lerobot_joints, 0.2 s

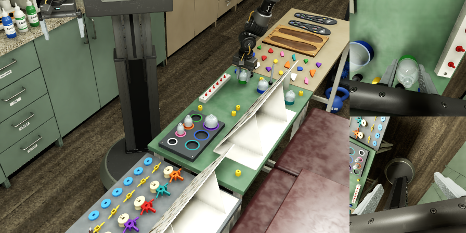R joints 130 37 -106 140 -71 27 -167, 364 -229 492, 0 0 -100, 0 -100 0, 110. L joints 27 81 -121 108 4 -26 52, 71 523 38, -1 0 -100, -66 -75 0, 42. Torso joints 918. Base. Camera 1623 23 1125, -77 8 -64, 12 99 -2
{"right_j1.pos": 129.9, "right_j2.pos": 37.4, "right_j3.pos": -105.6, "right_j4.pos": 140.4, "right_j5.pos": -71.3, "right_j6.pos": 27.1, "right_j7.pos": -166.9, "right_grip.pos": 100, "left_j1.pos": 27.0, "left_j2.pos": 80.6, "left_j3.pos": -121.2, "left_j4.pos": 107.8, "left_j5.pos": 3.9, "left_j6.pos": -26.1, "left_j7.pos": 51.5, "left_grip.pos": 38, "t1.pos": 917.8, "forward.pos": 0.0, "left.pos": 0.0, "turn_left.pos": 0.0}

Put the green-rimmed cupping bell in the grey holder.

{"right_j1.pos": 129.9, "right_j2.pos": 37.4, "right_j3.pos": -105.7, "right_j4.pos": 140.1, "right_j5.pos": -71.4, "right_j6.pos": 27.1, "right_j7.pos": -167.2, "right_grip.pos": 100, "left_j1.pos": 31.0, "left_j2.pos": 79.8, "left_j3.pos": -118.0, "left_j4.pos": 113.6, "left_j5.pos": -4.4, "left_j6.pos": -32.3, "left_j7.pos": 55.5, "left_grip.pos": 28, "t1.pos": 917.7, "forward.pos": 0.0, "left.pos": 0.0, "turn_left.pos": 0.0}
